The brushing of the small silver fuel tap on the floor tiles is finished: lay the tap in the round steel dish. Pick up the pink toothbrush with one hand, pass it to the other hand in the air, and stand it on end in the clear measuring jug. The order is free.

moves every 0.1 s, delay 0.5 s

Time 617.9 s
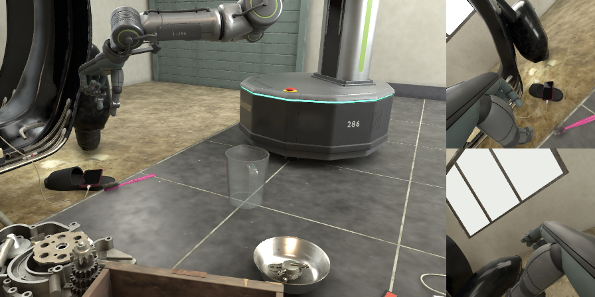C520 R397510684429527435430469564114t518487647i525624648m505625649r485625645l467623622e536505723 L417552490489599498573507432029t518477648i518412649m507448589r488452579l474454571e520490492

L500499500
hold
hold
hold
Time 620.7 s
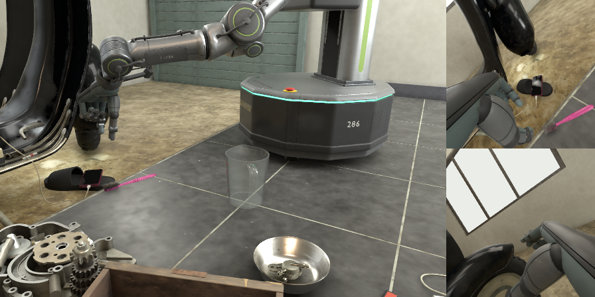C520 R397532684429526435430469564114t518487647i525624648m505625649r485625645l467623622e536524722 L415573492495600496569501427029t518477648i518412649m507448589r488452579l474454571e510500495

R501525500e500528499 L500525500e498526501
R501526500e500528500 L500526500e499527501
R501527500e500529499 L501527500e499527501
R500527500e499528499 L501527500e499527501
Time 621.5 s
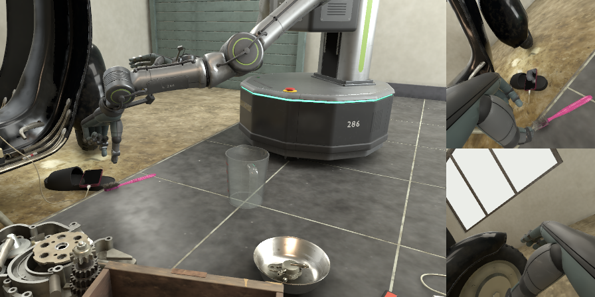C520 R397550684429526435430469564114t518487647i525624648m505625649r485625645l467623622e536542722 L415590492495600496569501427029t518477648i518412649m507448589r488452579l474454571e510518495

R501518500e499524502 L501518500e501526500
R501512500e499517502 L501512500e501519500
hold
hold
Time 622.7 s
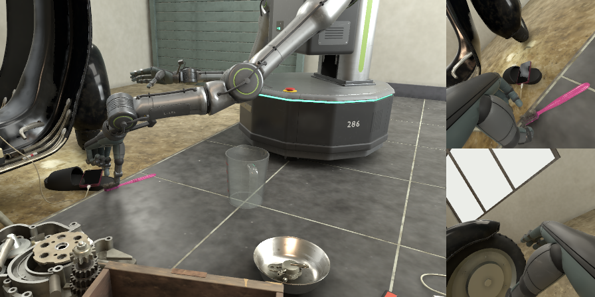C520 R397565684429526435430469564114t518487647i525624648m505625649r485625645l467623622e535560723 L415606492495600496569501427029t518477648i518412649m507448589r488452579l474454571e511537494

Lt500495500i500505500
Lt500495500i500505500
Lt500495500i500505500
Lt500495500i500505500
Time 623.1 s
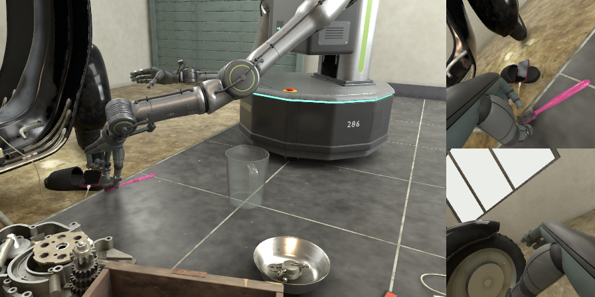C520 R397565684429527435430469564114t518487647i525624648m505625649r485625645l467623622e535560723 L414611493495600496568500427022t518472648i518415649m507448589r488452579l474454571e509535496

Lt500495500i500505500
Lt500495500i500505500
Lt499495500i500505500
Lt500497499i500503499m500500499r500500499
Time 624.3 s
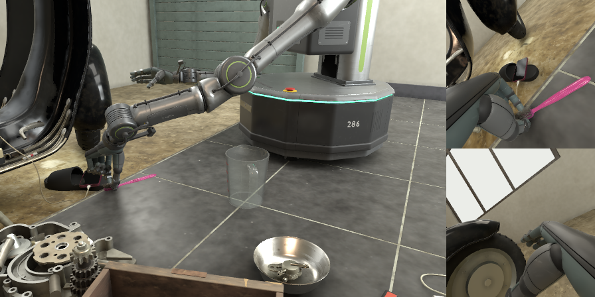C520 R397565684429526435430469564114t518487647i525624648m505625649r485625645l467623622e535560723 L414613493495600496568500427006t518461648i519426649m508448586r488452576l475453569e506532496

L506499506500505500500m500500496r500499497l500500497
L511499512500510500500r500499497l500499497
L517499519500516500500
L521499523500520500500m500499498r499499498
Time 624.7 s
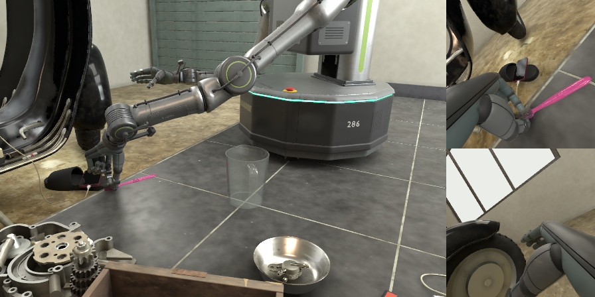C520 R397565684429526435430469564114t518487647i525624648m505625649r485625645l467623622e535560723 L414613493495600496568500427006t518461648i519426649m508448581r488452572l475452566e506532496

L523499525500522500500r499499498l500499499
L524499526501523500500
L523499526501523500500
L524499526501524500500t501490497m500499499r500498499l500499500
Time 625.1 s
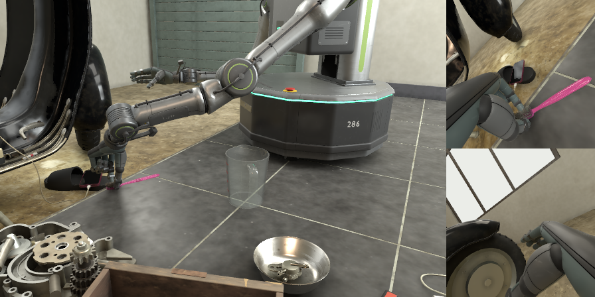C520 R397565684429526435430469564114t518487647i525624648m505625649r485625645l467623622e535560723 L416613495495600496563500422006t518461648i519426649m508448577r489451569l475452562e508534497

L523499526500524500500
L523499526500524500500
L523499526501523499500
L523499526501523499500
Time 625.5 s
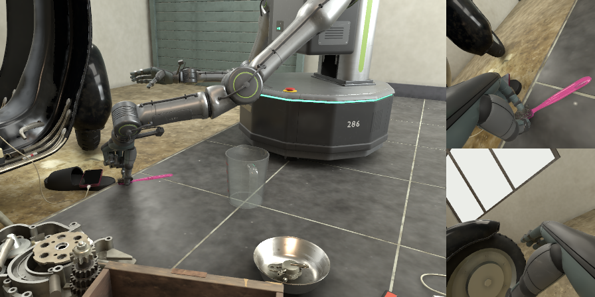C520 R397565684429526435430469564114t518487647i525624648m505625649r485625645l467623622e535560723 L423613503494600497542500409006t518461648i519426649m508447575r488450567l474451561e511540499

L522499525501523499500
L523499526500524500500
L523499526500523500500
L523499526500523500500
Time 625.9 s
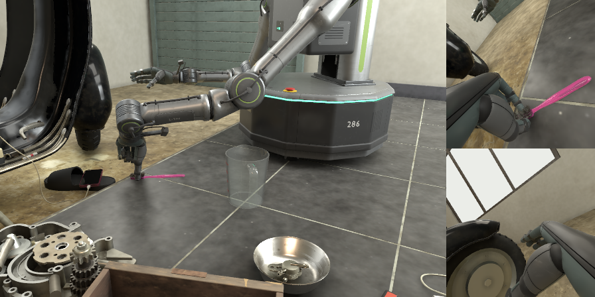C520 R397565684429526435430469564114t518487647i525624648m505625649r485625645l467623622e535560723 L431613512492600498516500401007t518460648i519426649m508446574r488448566l474450560e514543502

L523499526500523499500
L521499525500522499500
L519499522500519499500
L515499517500515499500
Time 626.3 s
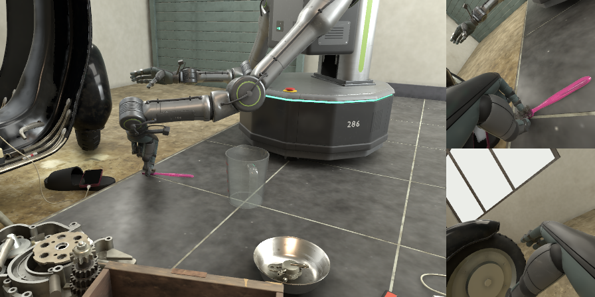C520 R397565684429526435430469564114t518487647i525624648m505625649r485625645l467623622e535560723 L438613520492600501490500401007t518460648i519426649m508446574r488448566l474450561e515546506

L509499511
hold
hold
hold
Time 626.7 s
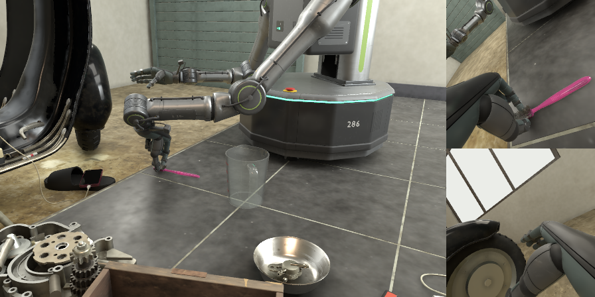C520 R397565684429526435430469564114t518487647i525624648m505625649r485625645l467623622e535560723 L445613528492600502465500406007t518460648i519426649m508446574r488448566l474450561e516550513

L501499500
hold
Lt501493498i500507498
L500499500t500498500i500502500
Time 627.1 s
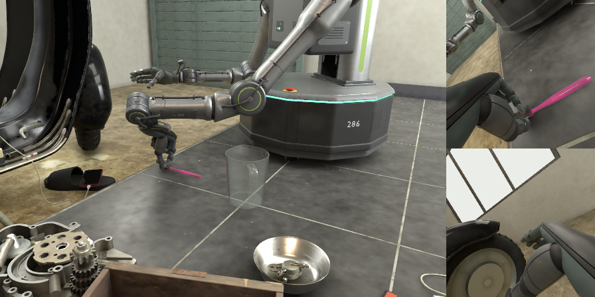C520 R397565684429526435430469564114t518487647i525624648m505625649r485625645l467623622e535560723 L448613532493600503455500411007t518460648i519426649m508446574r488448566l474450561e517551517

L500498500t500501500i500499500
L500497500
L499496500t500501500i500499500
L497493499i500499500
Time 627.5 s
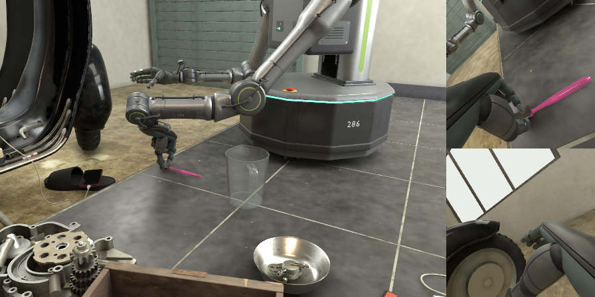C520 R397565684429526435430469564114t518487647i525624648m505625649r485625645l467623622e535560723 L449613532493600503455500411007t518460648i519426649m508446574r488448566l474450561e517551517

L493488497t500503500i500497500
L488480495t500508500i500493500m500500502r500501502l500501502
L484472492t500511500i500490500m500503505r500503507l501503506
L480465488t500511500i499490500m500502510r500502505l500502504
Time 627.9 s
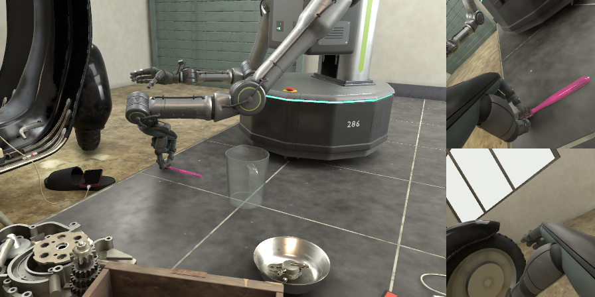C520 R397565684429526435430469564114t518487647i525624648m505625649r485625645l467623622e535560723 L449612532493600503455500411009t518462648i519425649m508446574r488448566l474450561e517551517

L478461483i499494500m500502509r500503505l501502506
L479463479t500504500m500500508r500502504l500500504
L482468479m500500505r500502504
L488479485l501500502
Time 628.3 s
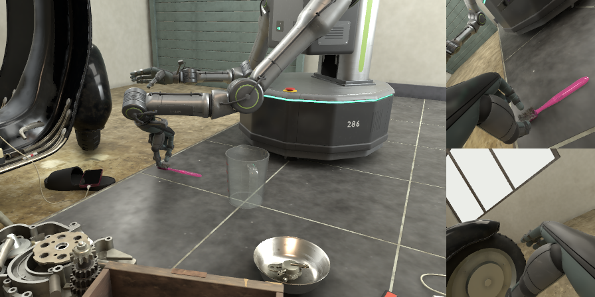C520 R397565684429526435430469564114t518487647i525624648m505625649r485625645l467623622e535560723 L446608531493600503455500411016t518467648i519420649m508446575r488449567l473450561e515549516

L494489492r500500502
Ll501500501
Lr500499502l500501501
hold
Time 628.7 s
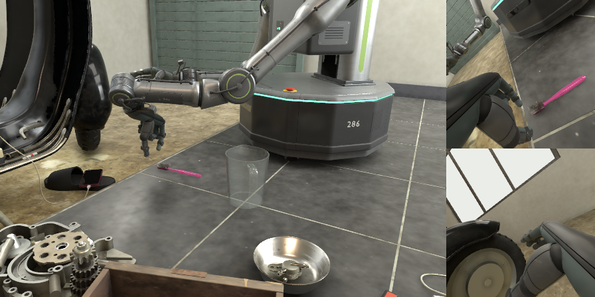C520 R397565684429526435430469564114t518487647i525624648m505625649r485625645l467623622e535560723 L439597526493600503455500411028t518476648i518412649m508449586r488453574l474453568e508542512

hold
Rm500498500
Ri497500500m500477498r500488501l500497501 Lr500500501
Ri495500500m500448482r500451492l502474508
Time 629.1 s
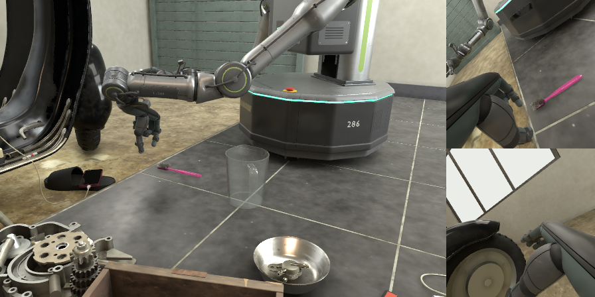C520 R397565684429526435430469564114t518487647i525624648m505625649r485625645l467623622e535560723 L437593523493600503455500411028t518476648i518412649m508449588r488453577l475453570e505537509

Ri494500499m502435454r502430465l507437495
Rm503452449r503439437l509427462
Rm502479462r503471444l505453445
Ri499504499m501495485r501494468l502486454
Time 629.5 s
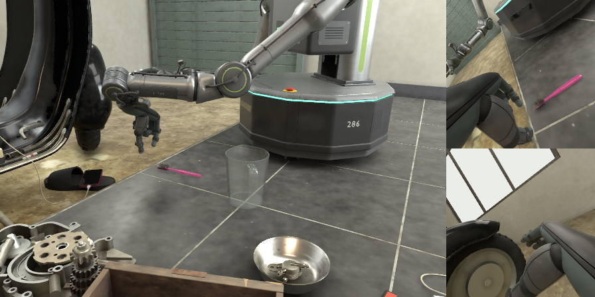C520 R397565684429526435430469564114t518487647i525624648m505623649r485625645l467623622e535560723 L437593523493600503455500411028t518476648i518412649m508449588r488452578l474454571e505537509

Rm500498492l500500483
Ri499500500m500500495r500500497l501501493
R502499493501499500500t500503501i500494501l501500497 L502498500502500501500
R504500483502497499500t500507501i500490501 L504497500504499501500
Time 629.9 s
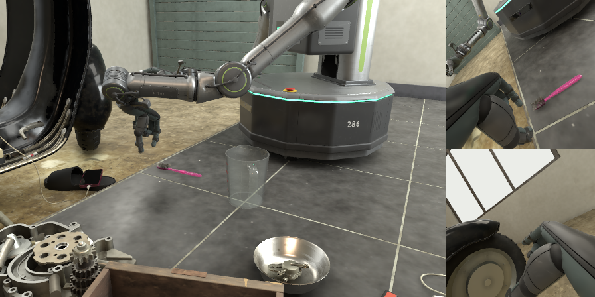C520 R397565684429526435430469564082t518487647i519620649m507554602r488549598l474549605e535560723 L437593523493600503455500411028t518476648i518412649m508449588r488452579l474454571e505537509

R507501473504495498500t500510501i500490500m500500499 L506495500506499501500
R508501468505494498500t500511500i500490499 L506495500507499501500
R509501466505493498500t500511500i500490500 L507495500507499501500
R509502464505492497500t500511500i500490500 L507495500507498501500
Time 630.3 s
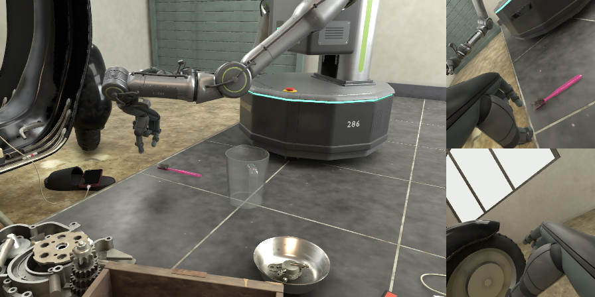C520 R397565684429527435430469564082t518487647i518622648m507552590r488548579l474546573e535560723 L437593523493600503455500411028t518476648i518412649m508449588r488452579l474454571e505537509

R509502461505491497500t500511500i500489500 L508493500508498502500
R509503458506490496500t500511500i500489500 L509492499509497502500
R509503455506488496500t500511500i500489500 L511492499510497502500
R509504450507486496500t500510500i500495500 L512492500512497502500
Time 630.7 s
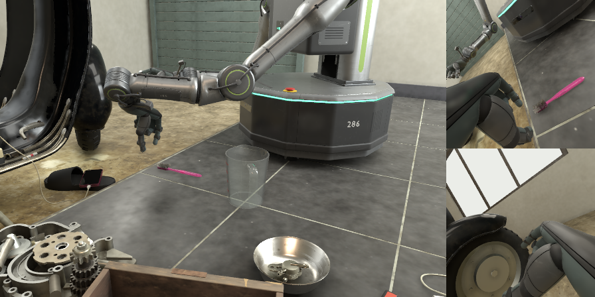C520 R399566675433531432426468559063t518499648i518608649m507552588r488548578l475546571e536562720 L438592523492599509456505410028t518477648i518412649m508449588r488452579l474454571e507539507

R510504445507484496500t500509500i500495500 L513491500513497502500
R511506440508481495500t500504500i500494500l500500499 L515490500515496502500
R511507437508479495500t501515498i502480497m500500497r500500497l500501497 L517488500516496502500
R510509435507477495500t499500500i500499500m500500501r500500501l501500500 L519488500516495502500
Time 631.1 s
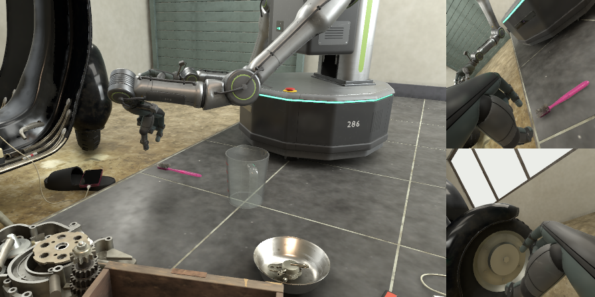C520 R403568662441537428420468550043t518512648i518595649m507552588r488548578l475546571e536565714 L441590523490598518458512410029t518477648i518412649m508449588r488452579l474454571e511542504

R509510434506476495500t500504500i500499500m500500501r500500501l500500501 L519487500516495502500
R509511434506476495500t499495501i498510502 L520487500516495502500
R509511435506476495500 L521486501516495502500
R509512436506476495500i499504500 L523485501516495502500
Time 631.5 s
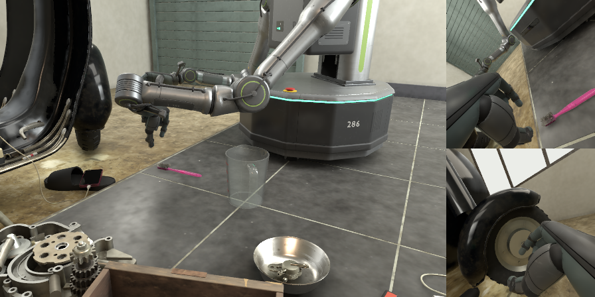C520 R406571644456546423411469533030t518522648i518587649m507552588r488548578l475546571e533569706 L445586524486594531462524411029t518477648i518412649m508449588r488452579l474454571e517546500

R509513436505476495500l501500500 L523484502516494501500
R510513436505476495500 L525483501516494501500
R511514436505476495500 L526482502516493500500
R512515435505476495500 L528481502516492500500
